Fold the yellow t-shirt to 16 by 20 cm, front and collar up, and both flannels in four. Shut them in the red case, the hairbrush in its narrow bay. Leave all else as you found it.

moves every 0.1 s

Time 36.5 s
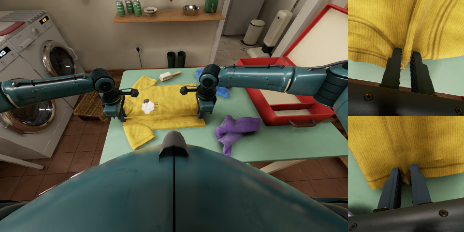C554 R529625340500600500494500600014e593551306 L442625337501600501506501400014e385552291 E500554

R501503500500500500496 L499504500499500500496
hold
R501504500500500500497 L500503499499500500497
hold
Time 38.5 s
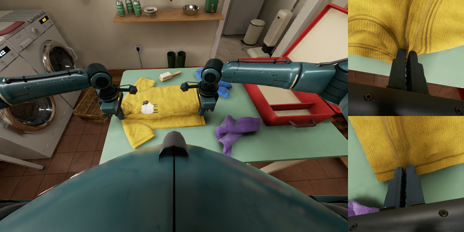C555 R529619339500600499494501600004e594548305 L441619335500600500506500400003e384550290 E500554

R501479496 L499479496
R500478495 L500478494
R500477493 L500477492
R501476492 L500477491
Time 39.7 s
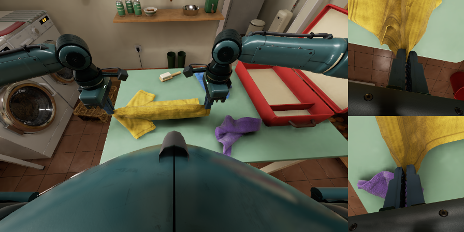C554 R530596329500600500494500600004e600537303 L442596325500600499505499400003e379541285 E500554

R500496497
hold
R500500500 L500500500
hold
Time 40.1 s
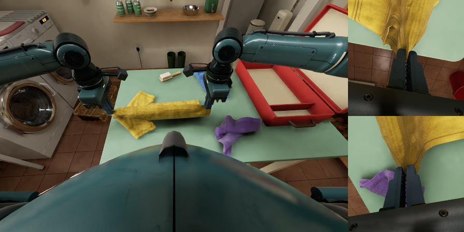C555 R530595328500600499494501600004e600537302 L442595324500600499505499400003e379541285 E500554

hold
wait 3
R500496498 L500496498
R500491496 L500492496
R500488494501501500500 L500489494
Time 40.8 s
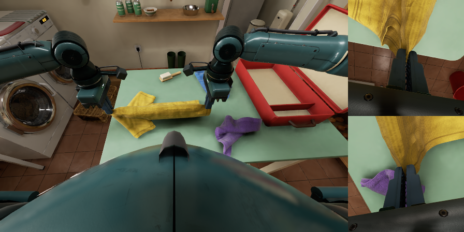C555 R530593327500600500494500600004e601536302 L442593324500600500505500400003e378540284 E500554

R500488493 L500488493
R501487493500500500500 L501486492
R501485492 L501485491
R500482490 L501483490
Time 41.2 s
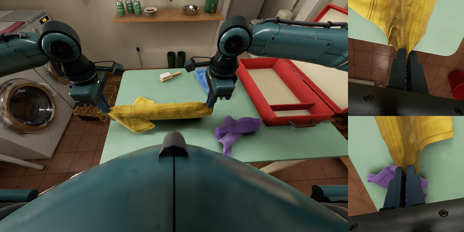C555 R530588324500600500495500600004e602534301 L442587320500600500505500400003e377539283 E500554

R500480488 L501481488
R500478487 L500479487e497489495
R500477486 L500477486
R500475485e504484495 L501475484
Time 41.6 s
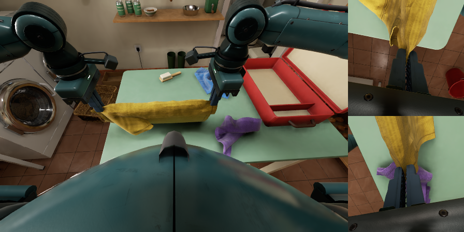C554 R530579319500600501495499600004e603529300 L442579315500600500505500400003e376535281 E500554

R501474484 L502474483
R501473483 L501474482500499501500
R501473482 L501474482
R501473482 L501474482
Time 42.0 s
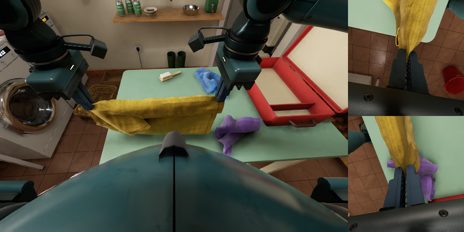C554 R531568313501600501495499600004e604522298 L443569308500600500506500400003e376530280 E500554

R501474482 L501474482
R501476482 L501476482e498487495
R501478483 L501478483
R500480484 L501480484
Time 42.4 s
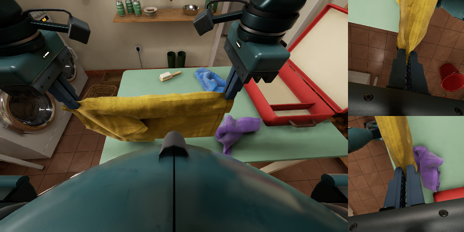C554 R531557304501600501495499600004e604517296 L443557300500600500506500400003e376525278 E500554

R500481485 L501482485
R501483487 L501484487
R501486488500500501500 L501485488
R501488490 L501487490
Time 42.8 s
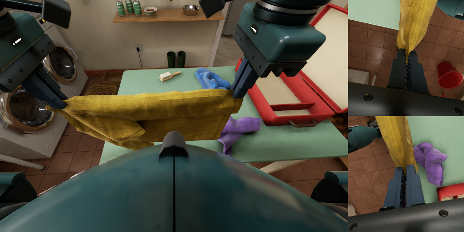C554 R532550298500600501495499600004e604513294 L444550294500600500506500400003e376522278 E500554

R500489491 L500489491
R500490492e500491496 L500491492
R500492493 L500492493
R501495495 L501495495
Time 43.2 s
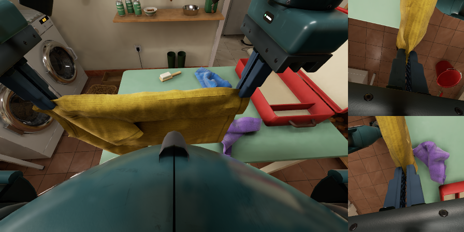C554 R532546295500600501495499600004e604510293 L444546290500600500506500400003e376520277 E500554

hold
L500500500
hold
hold
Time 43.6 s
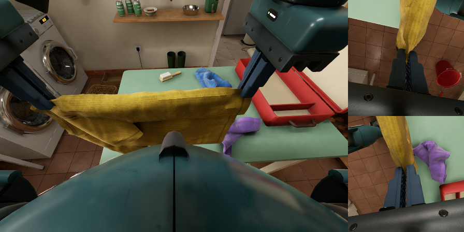C555 R532545294500600501495499600004e604510293 L444545290500600500506500400003e376519277 E500554

hold
hold
R499503504 L500503504
R499506507 L499506508
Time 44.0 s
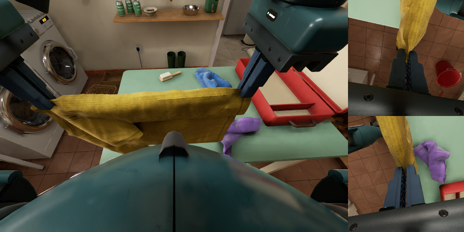C554 R532545295500600501495499600004e604510293 L444545290500600500506500400003e376520277 E500554

R499508510 L499508510
R500509511 L499509511
R500510511 L499510512
R500511513 L499511514
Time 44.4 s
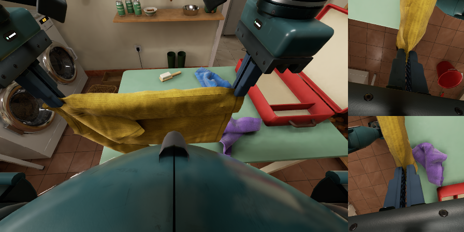C554 R532549299500600501495499600004e604513294 L444549295500600500506500400003e376522278 E500554

R499513515499500500500 L499513516500500499500
R499515517 L499514517
R499517519 L499516519
R499518520 L499518521
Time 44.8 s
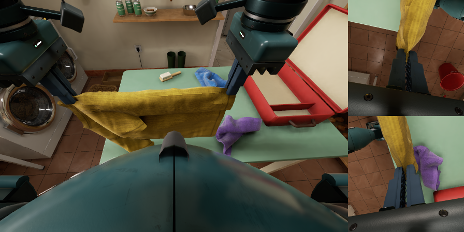C554 R531555306500600499495501600004e604517296 L443555302500600499506499400003e376526280 E500554

R499519522 L499519522
R499521523 L498520523e502506504
R499521524 L498521524501500500500
R499521524e496508505 L498521525
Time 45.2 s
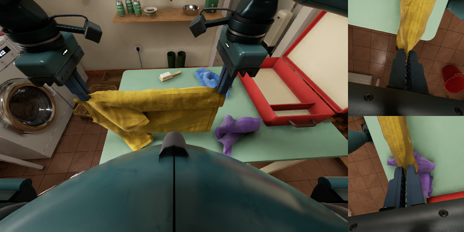C554 R531564316500600499495501600004e602522299 L443564312500600500506500400003e377529282 E500554

R499521524501500500500 L499521524
R499521523 L499521524
R499521522 L499520523
R499519521 L498519521
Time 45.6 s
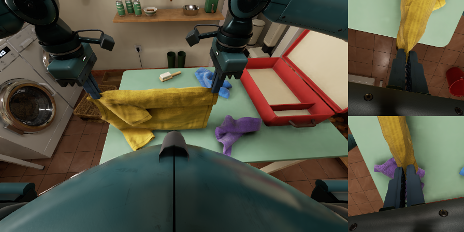C555 R530573326500600500494500600004e601527301 L442573322500600500506500400003e379533285 E500554

R499517520 L498517519
R499516518 L499515518
R499514516 L499514516
R500513514 L499513514
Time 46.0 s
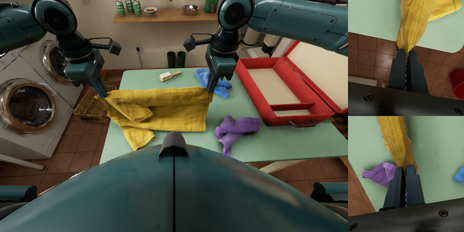C555 R530579333500600500494500600004e598530303 L442579329501600500506500400003e381535287 E500554

R500511512 L500511512
R499510511 L500509511
R499509510 L499508509
R499507508 L499508508
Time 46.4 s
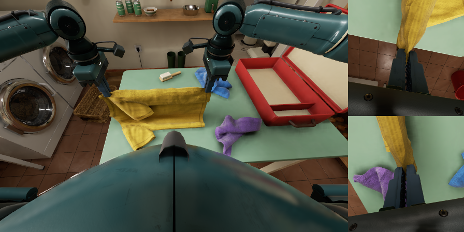C555 R529584338499600500494500600004e596533305 L441583334501600500506500400003e382537289 E500554

R500504505
L500501502
R500500500500500499500
hold
